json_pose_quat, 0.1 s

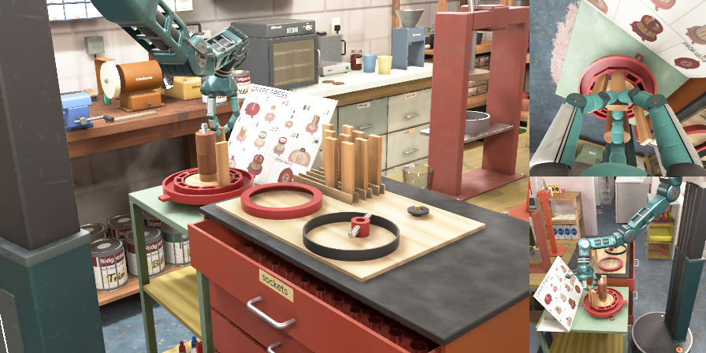R 594 233 96, -7 -2 -100, -23 -97 4, 9, tips 0 -10 149, 8 5 150, -16 9 153. Base. Camera -541 -871 481, 73 61 -32, 63 -77 -4
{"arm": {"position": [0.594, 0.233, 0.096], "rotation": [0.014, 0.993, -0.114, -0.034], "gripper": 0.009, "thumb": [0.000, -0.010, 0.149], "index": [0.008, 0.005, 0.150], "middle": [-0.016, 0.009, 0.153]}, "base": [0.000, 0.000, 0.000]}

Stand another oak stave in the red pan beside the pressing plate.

{"arm": {"position": [0.594, 0.234, 0.091], "rotation": [0.014, 0.993, -0.114, -0.037], "gripper": 0.000, "thumb": [0.000, -0.004, 0.146], "index": [-0.003, -0.002, 0.142], "middle": [0.002, -0.001, 0.142]}}
